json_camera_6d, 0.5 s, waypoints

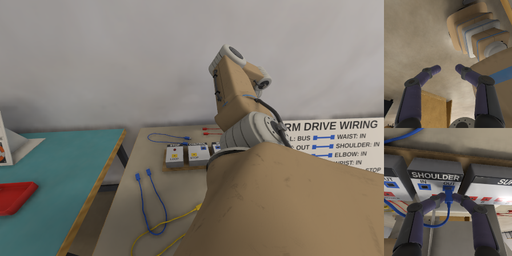R 299 64 634, 10 98 19, 99 -12 10, 9, tips 0 -11 145, 0 14 146. L -285 356 -30, 18 84 51, 68 -48 56, 28, tips 0 23 146, 0 -22 147. Base. Head -65 38. Camera 1346, 0 -79 -62
{"right": {"position": [0.299, 0.064, 0.634], "rotation": [-0.126, -0.178, 0.976, 0.987, -0.123, 0.105], "gripper": 0.009, "thumb": [0.000, -0.011, 0.145], "index": [0.000, 0.014, 0.146]}, "left": {"position": [-0.285, 0.356, -0.030], "rotation": [-0.714, -0.239, 0.658, 0.675, -0.483, 0.558], "gripper": 0.028, "thumb": [0.000, 0.023, 0.146], "index": [0.000, -0.022, 0.147]}, "base": [0.000, 0.000, 0.000], "head": [-1.133, 0.663]}

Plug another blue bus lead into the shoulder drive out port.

{"right": {"position": [0.298, 0.079, 0.641], "rotation": [-0.127, -0.180, 0.975, 0.987, -0.122, 0.106], "gripper": 0.000, "thumb": [0.000, 0.018, 0.127], "index": [0.000, -0.033, 0.111]}, "left": {"position": [-0.285, 0.357, -0.031], "rotation": [-0.714, -0.239, 0.658, 0.675, -0.484, 0.557], "gripper": 0.029, "thumb": [0.000, 0.024, 0.146], "index": [0.000, -0.022, 0.147]}, "base": [0.000, 0.000, 0.000], "head": [-1.133, 0.663]}
